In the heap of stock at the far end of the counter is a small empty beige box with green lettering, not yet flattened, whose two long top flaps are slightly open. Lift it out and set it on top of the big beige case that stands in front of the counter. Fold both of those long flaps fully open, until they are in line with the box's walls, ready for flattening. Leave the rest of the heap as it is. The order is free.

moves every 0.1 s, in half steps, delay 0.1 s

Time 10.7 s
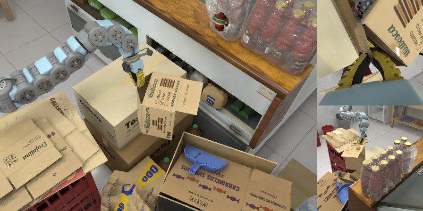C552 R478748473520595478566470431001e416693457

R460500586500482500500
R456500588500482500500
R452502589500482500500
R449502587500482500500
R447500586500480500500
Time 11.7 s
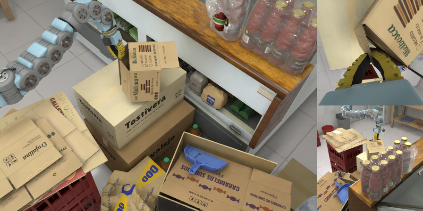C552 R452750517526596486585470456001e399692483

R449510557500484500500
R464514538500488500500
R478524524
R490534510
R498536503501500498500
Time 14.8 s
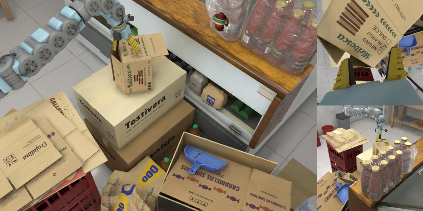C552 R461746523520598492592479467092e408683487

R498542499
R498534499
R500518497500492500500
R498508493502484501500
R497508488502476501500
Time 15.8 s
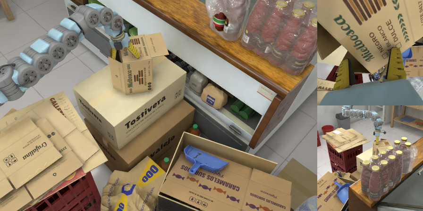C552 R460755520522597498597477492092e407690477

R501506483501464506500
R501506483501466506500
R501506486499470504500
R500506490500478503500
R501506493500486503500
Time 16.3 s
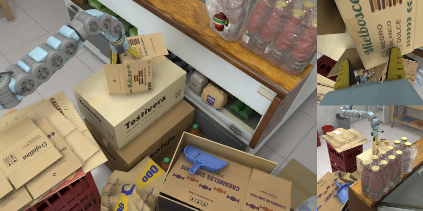C552 R460755515522597505595478523092e408691469

R499504494499492504500
hold
R498506499
Re503526510
hold
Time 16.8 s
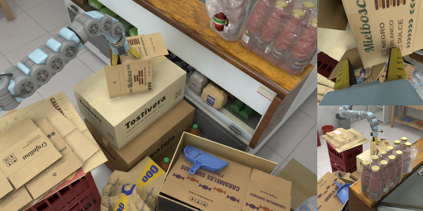C552 R461755514521597507592477531092e408692467

hold
hold
R498502499
R496488505498498503500
R493472518498494503500
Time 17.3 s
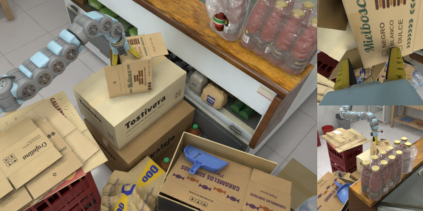C552 R460755515521597507592478531092e408695468

R493474538499484502500
R490488554500474500500
R485498560500468500500
R484500564500466500500
R487500564500466500500
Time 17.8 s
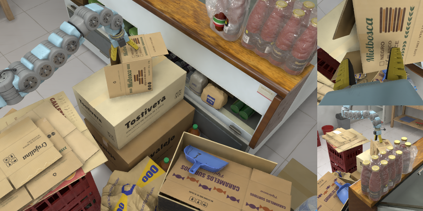C552 R458751525519598510585479548092e408691476

R486502563500468500500
R488504554500472500500
R491508544501476498500e497524533
R496520525501486498500
R497532508
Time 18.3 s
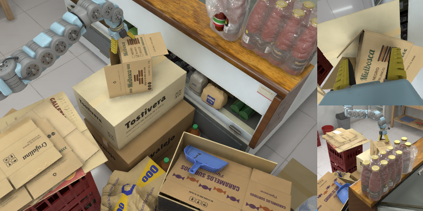C552 R455752541515598515568479570092e408690488

R498524503500506500500
R496512502500514500500
R492510504499524502500
R492510507499532502500
R490510510498536503500
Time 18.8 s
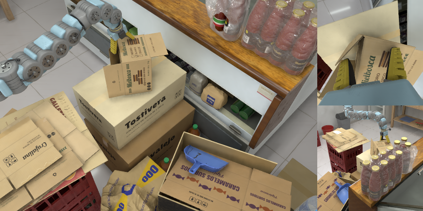C552 R454755543517597515571478566092e406693489

R490510510498536503500
R491508511498534503500
R493508509498534503500
R491508511498536503500
R493508509498536503500
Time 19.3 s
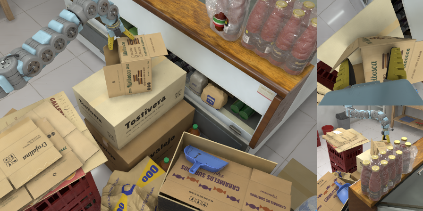C552 R451755547521597509589477538092e403691496

R494508508498528503500
R495508506499522504500
R496508502499514504500
R497508500498508503500e499520514
R498510496498506503500
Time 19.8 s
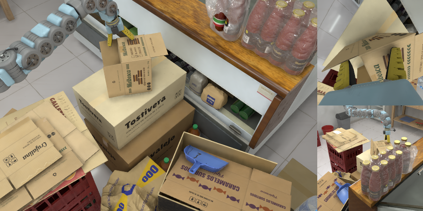C552 R450755550522597504596478518092e400689502

hold
hold
R498506493
R499488492
R500466487
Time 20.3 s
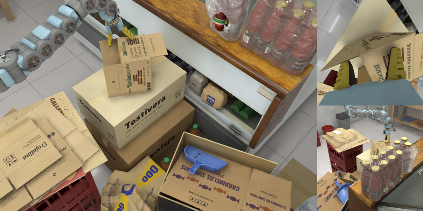C552 R450755550522597503596477516092e400692503

R502440478500500503500
R503424467
R503426448499496502500
R504430437
R504438431499496502500e513474442
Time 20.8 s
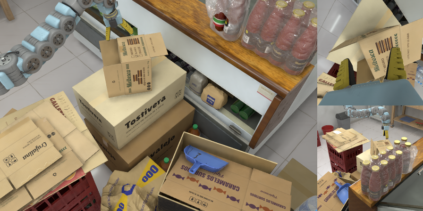C552 R451739542522598504596478517092e401686496

R503444438499494502500
R504454450
R502470463499498504500
R499486479
R499494492
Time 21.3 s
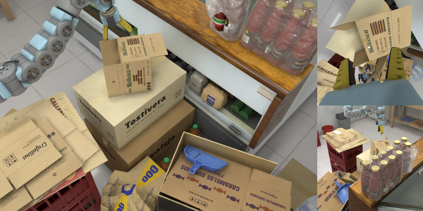C552 R451726529522598505595478521092e404680483

hold
hold
R503500500
hold
Re500472484
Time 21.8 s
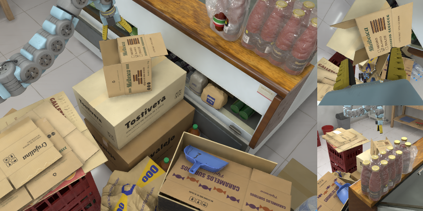C552 R451725527520598504596479521092e404679482

hold
hold
hold
hold
hold
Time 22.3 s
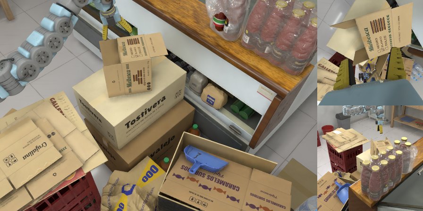C552 R451725527520598504596479521092e405675480

hold
hold
hold
hold
hold
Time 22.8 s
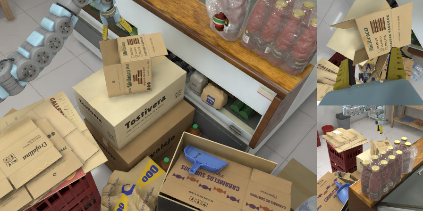C552 R451725527520598504596479521092e405675480

hold
hold
hold
hold
hold
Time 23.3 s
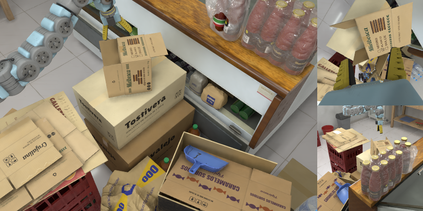C552 R451725527520598504596479521092e405675480

done
